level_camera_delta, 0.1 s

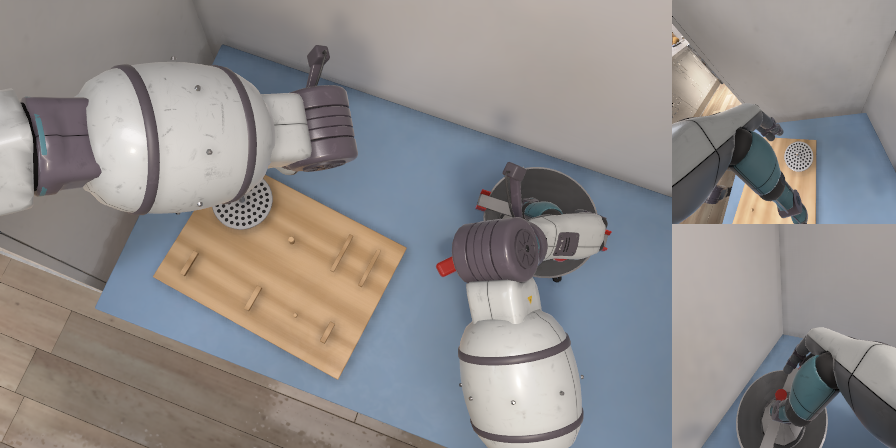R 346 925 275, 14 84 52, 97 -1 -24, 34, tips 21 21 153, 22 96 155, 9 54 93. L -99 867 346, 17 97 19, 98 -18 2, 119, tips 21 14 152, 30 -130 154, 6 -130 154. Base. Camera 1156, 0 96 27, 100 0 0

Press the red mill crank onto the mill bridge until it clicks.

R484466470500500500508t500494500i499504500m500500500 L500500500 B500500500
